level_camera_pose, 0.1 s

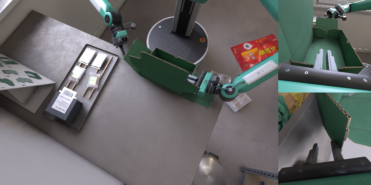R -115 752 446, 32 37 -87, 39 -89 -24, 35. L 162 746 321, -85 21 47, 50 9 86, 10. Base. Camera 1588, -7 95 31, 100 7 0
R471688362532537413539411476035 L541686330415521547550509586010 B500500500

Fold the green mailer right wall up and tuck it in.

R474686360531539413541412475052 L540688331414521547550508586011
